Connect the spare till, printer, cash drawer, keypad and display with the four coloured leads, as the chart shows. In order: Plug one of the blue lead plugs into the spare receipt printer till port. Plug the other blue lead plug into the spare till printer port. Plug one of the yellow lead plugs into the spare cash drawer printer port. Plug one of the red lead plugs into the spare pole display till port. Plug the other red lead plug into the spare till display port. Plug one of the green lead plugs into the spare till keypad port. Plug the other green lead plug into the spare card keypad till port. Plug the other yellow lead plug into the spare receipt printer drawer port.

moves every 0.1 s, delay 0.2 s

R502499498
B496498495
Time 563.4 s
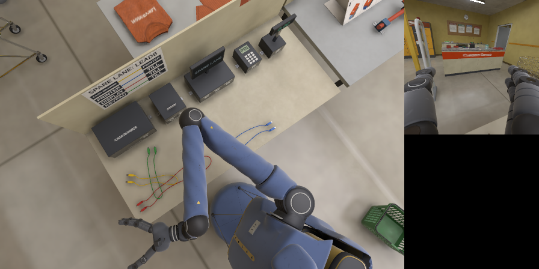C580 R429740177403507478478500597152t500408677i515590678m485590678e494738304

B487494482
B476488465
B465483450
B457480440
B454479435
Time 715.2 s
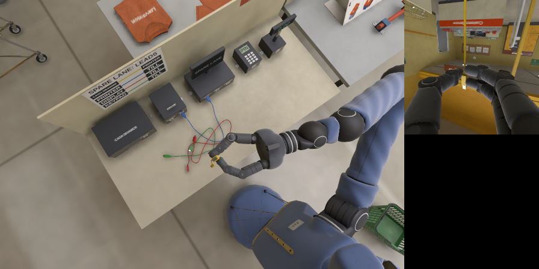C580 R516651255404504472528501404002t500471680i515494666m485498668e686688328

hold
hold
hold
hold
hold
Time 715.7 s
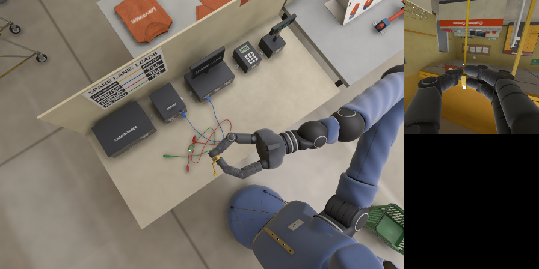C580 R516651255404504472528501404002t500471680i515494666m485498668e686688328

R490499496498502500500
R480500493495505501500
R470502491492508502500
R465502490490510502500e469485497
R459503489489512503500e461480493
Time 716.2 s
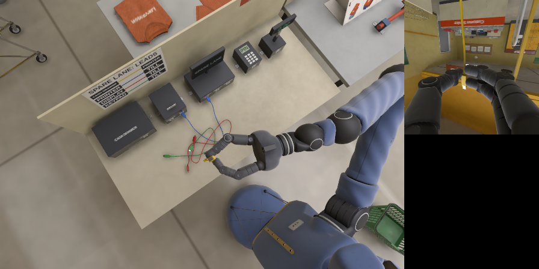C580 R512651254403502475525497403002t500471680i515494666m485498668e681686329

R455505488488514503500e452478490
R453509488487514503500e446478487
R453512489487514503500e445478484
R455516491488513502500e445480482
R457519491490512502500e445484481
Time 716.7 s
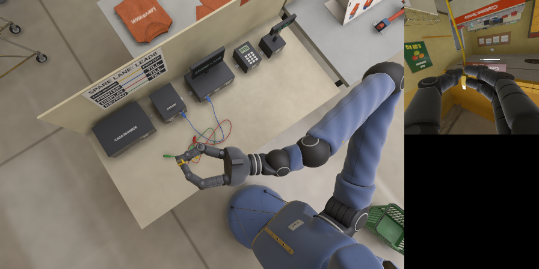C580 R489654250400495496505477403002t500471680i515494666m485498668e657675324

R459523492492510501500e447489482
R461527492493509500500e449494483
R464531491494508499500e452499484
R467534488495506499500e454503485
R472536484495504499500e457505486
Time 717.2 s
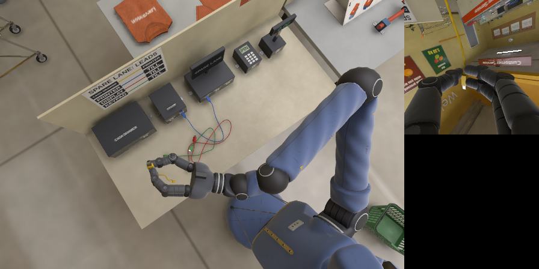C580 R464668247402494517486459410002t500471680i515494666m485498668e622667312

R477536479495503499500e459506486
R484537474496502499500e462508486
R489537470496501499500e464509487
R493536467496499499500e467511488
R494536466496498500500e469513490
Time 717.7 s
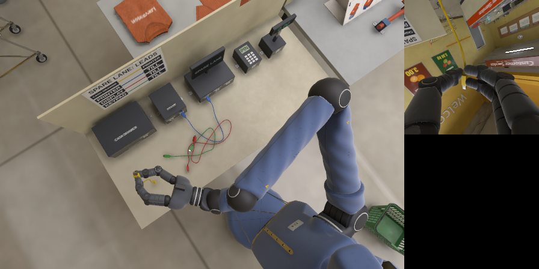C580 R451686239403497523481452414002t500471680i515494666m485498668e604669306

R492536468496497500500e471517493
R489536470496496499500e473521496
R484537475495495499500e477525501
R479537479494494499500e482527505
R475538485494494499500e487526507
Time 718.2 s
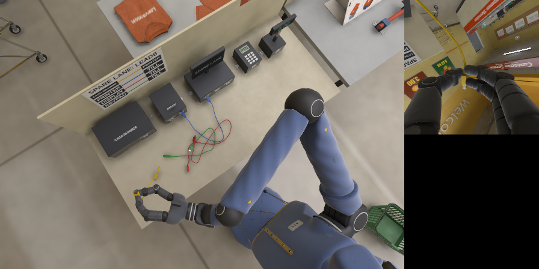C580 R446706222402500519484445418002t500471680i515494666m485498668e587676300

R472537491494493499500e491524508
R471536498494493499500e494523509
R471536504494493499500e495522509
R472536510494494499500e496523510
R473535515494494498500e496525510
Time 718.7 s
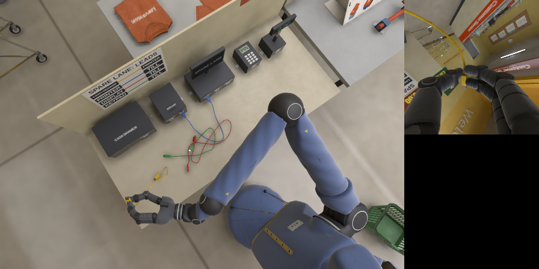C580 R432727216400503509491436423002t500471680i515494666m485498668e578689302

R475535519494495498500e498527512
R478535523494496498500e499529513
R481535527494496498500e502530515
R484534530494497499500e504529515
R487534531494498499500e505530515
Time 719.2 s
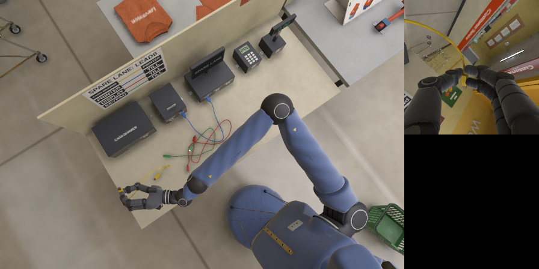C580 R418748225400508500494428431002t500471680i515494666m485498668e575702307

R490535531493498498500e506530515
R493535531492498497500e508531516
R496536531492498497500e510531516
R499537530492498497500e510532515
R501536530491498497500e513532516
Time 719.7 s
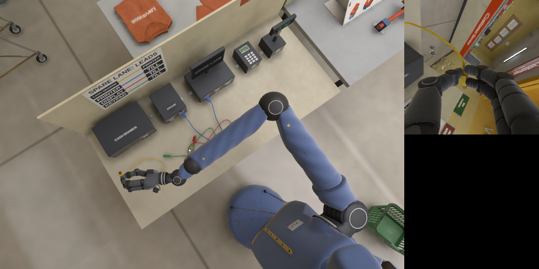C580 R412767242401511495494420441002t500471680i515494666m485498668e578717314

R505536529491497496500e516528516
R509537529490497496500e518528516
R512536528489498495500e518529515
R515536527488498495500e520529515
R517535526487497495500e524527516
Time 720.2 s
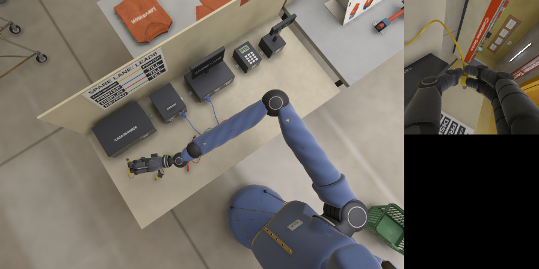C580 R414788258402516488491411456002t500471680i515494666m485498668e586732323

R518534528487496494500e523525514
R519532530487494493500e524523515
R518530532487493493500e523519512
R516527533489492493500e521518510
R513518531490491494500e516514507
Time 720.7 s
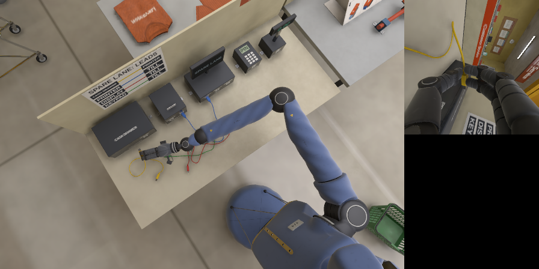C580 R424810276406523476482404480002t500471680i515494665m485498668e601747332

R510515523492492495500e510512504
R505507516495495497500e505506502
R503505509498497498500
R502502505499498499500
R501499502
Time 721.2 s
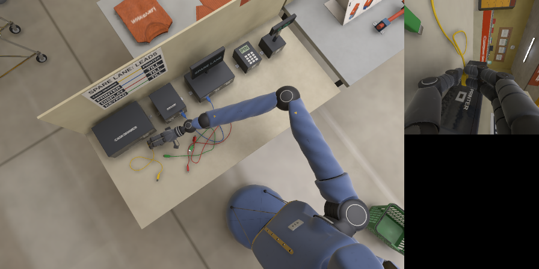C580 R430818288411526461476403492002t500471680i515494665m485498668e607751334

R500500500
hold
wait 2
R499499499
R498500501501500499500
R497501502
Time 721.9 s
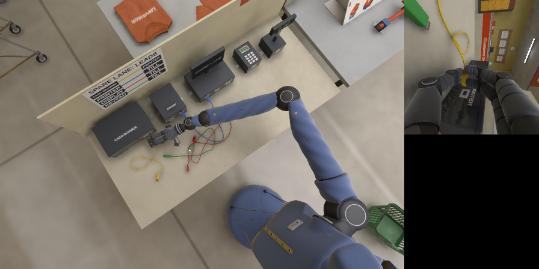C580 R431819290412526459475403492002t500471680i515494665m485498668e607752334

R497500503502499499500
R497501503
R497499503502499499500
R497500503502499499500
R497498503502500500500
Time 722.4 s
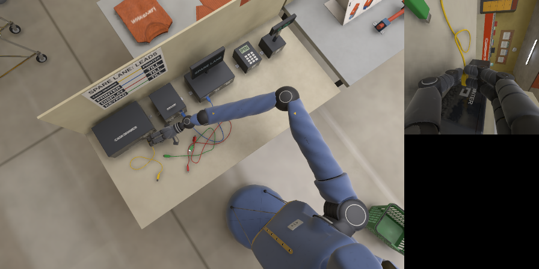C580 R429820292413528459474404490002t500471680i515494665m485498668e605751334

R498499502502500500500
R498498501
R498498501
R498498501
R498499502
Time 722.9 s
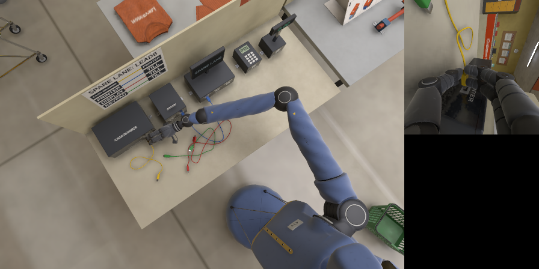C580 R428821294414530459473405487002t500471680i515494665m485498668e604750333

R498499501
R498499501
R498499502i500497497m500497498e496500498
Ri500496495m500496497
Ri500496494m500494495
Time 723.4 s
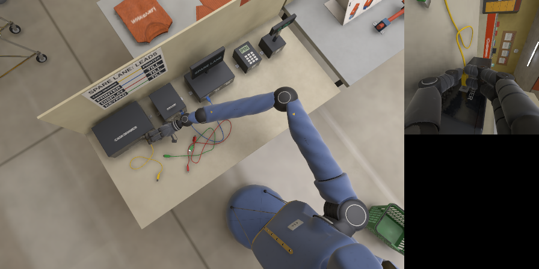C580 R427820295414530459473405487002t500471680i515494665m485498668e603750333

R499500500i500492493m500491494
Ri500488491m500488493
Ri500487491m500487493
R499499499
R498499501501500500500
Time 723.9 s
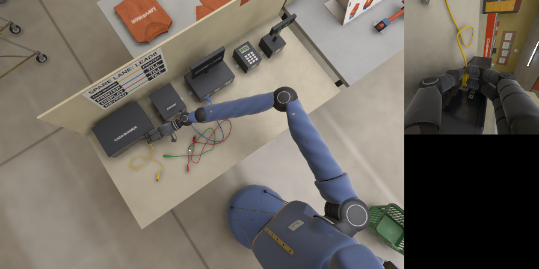C580 R427821296414530459473405487003t500473680i515497665m485500668e603750332

R498499502
R497499503501500501500i500495499m500496499
R496500504502500501500i500492498m500493498
R496500505502500501500i500490497m500491497
R496499505i500489496m500488496
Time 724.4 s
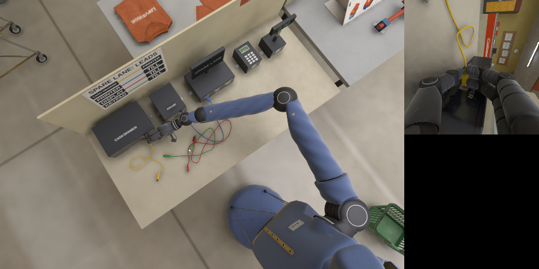C580 R426821296414530459473405486003t500473680i515497665m485499668e602750332

R496499506501501501500i500487493m500488495
R496499507502501501500i500486489m500487493
R500499498500500500500
R502499496500500500500i500497496m500497497
R501500497i500497495m500496495
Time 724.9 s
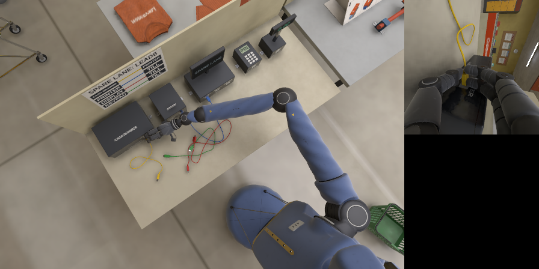C580 R425821297413530460474405485002t500471680i515495666m485498669e602750332

Ri500495494m500494494
Ri500491492m500489492
Ri500486490m500485491
R501498497501500500500i500487491m500486492
R502498497
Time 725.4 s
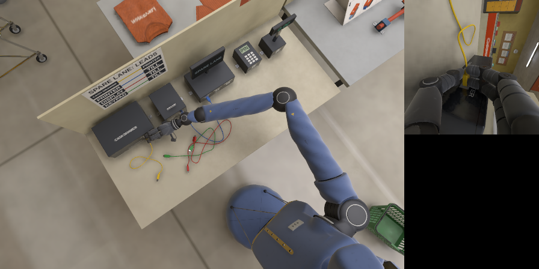C580 R426821297413530460474405485003t500474680i515497665m485501668e602750332

R502499496
R502499496
R502499496500500500500
hold
hold
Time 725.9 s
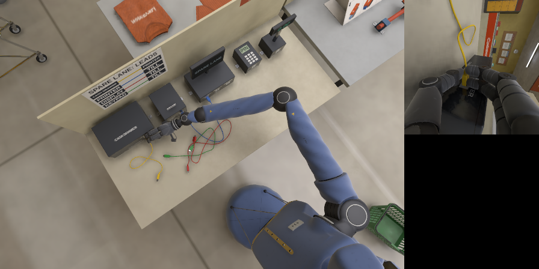C580 R426821297413530460475405484003t500473680i515496664m485499668e603750332

Rt500486499i500509507m500508506
R501499496t500488498i500512508m500510507
Rt500489497i500513508m500513507
Rt500493498i500506505m500507504
Ri500501503m500499501
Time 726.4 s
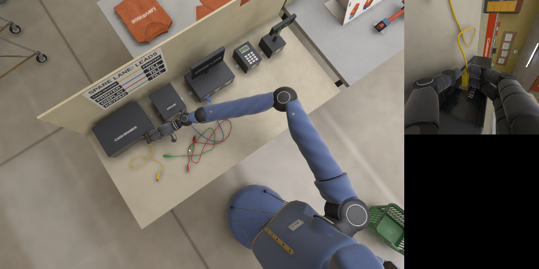C580 R426821296413530460475405484019t500463679i515504671m485506673e603750332

Rt500498501i500498501m500496499
Rt500501502
Rt500504502m500497498
Rt500506502
Rt500506501
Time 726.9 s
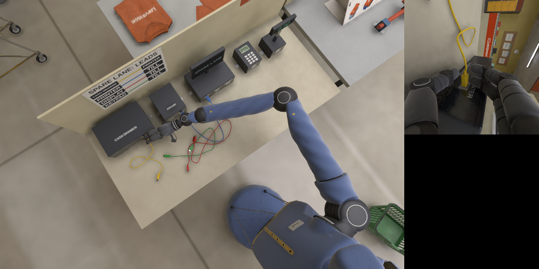C580 R426821296413530460474405484023t500461679i515507674m485507674e603749332

Rt500503500
Rt500501498i500500501m500500501
Rt500500497
hold
R501498499502500498500t500500499m500500501
R502498499505500493500t500501499
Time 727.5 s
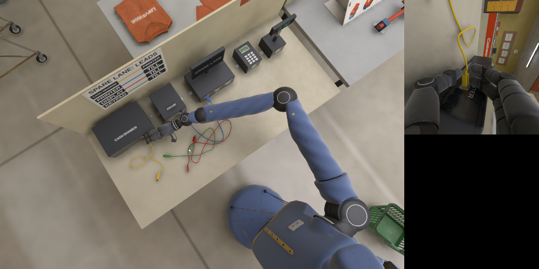C580 R426821296413530460474405484017t500467678i515507675m485506674e603750332

R503497499509500487500
R503495498512500482500e480446487
R504493499515500479500e472436479
R505492499516500477500e466435471
R507485499514500480500
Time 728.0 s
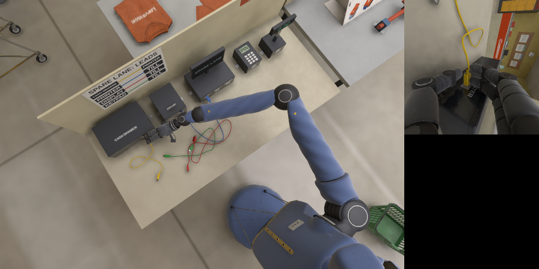C580 R427821296420548464459412474015t500468676i515506675m485506675e599735330

R508474496510499485500
R512469493507492488500
R516469490508482489500e485460476
R519476488509476489500
R522486485510473490500e480476476
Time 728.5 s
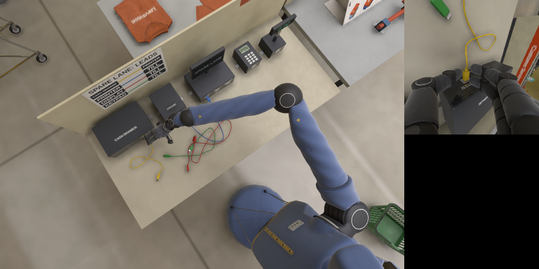C580 R432812295440576474438435455015t500468676i515506675m485506675e589706319

R524496485510472491500e480484478
R523501487511472492500e479488478
R521502487511472493500e478491477
R521504487511472494500e479491477
R521504487512472496500e481490478
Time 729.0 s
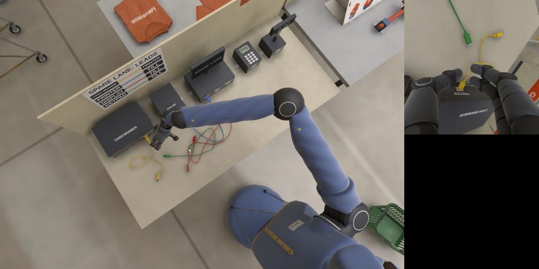C580 R444806288468589467460456419015t500468676i515506675m485506675e581692307

R520503487512471497500e483490479
R520503487512472498500e486490481
R520503487512472500500e491491485
R520503487512471502500e496492491
R520504487512471503500e499492493
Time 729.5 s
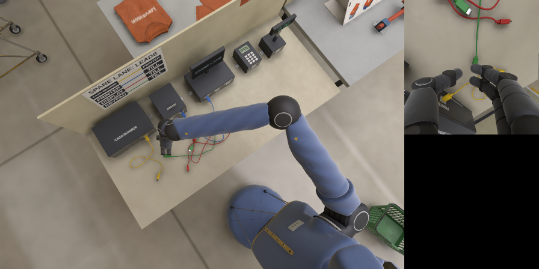C580 R456809282488596476505476403015t500468676i515506675m485506675e575685297

R520504488511472504500e502488494
R521504488510473505500e507492501
R522503488509473506500e512492505
R522504488509472507500
R522503488508473508500e518494511
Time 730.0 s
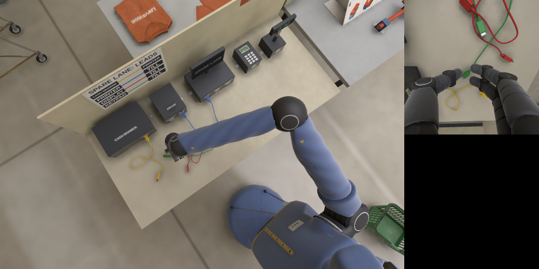C580 R467812276490599491556499417015t500468676i515506675m485506675e577678295

R523504487506473508500e523503522
R524505488505472509500
R525506488504472510500
R526508487503473510500
R527511486501473510500e535522536
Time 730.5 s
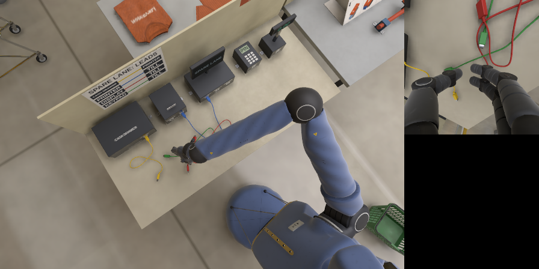C580 R479815270477597497588519457015t500468676i515506675m485506675e589674302

R524514488500476509500e532531538
R518516493499482508500e524526528
R510516494499487506500e515524521
R505515495499492503500e510531521
R502511498499496501500e506528517
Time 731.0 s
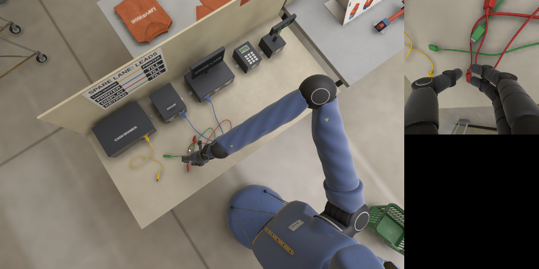C580 R491821265464592487593537500015t500468676i515506675m485506675e605682316

Re504516510
hold
hold
Rt500486500i500491494m500492494
hold
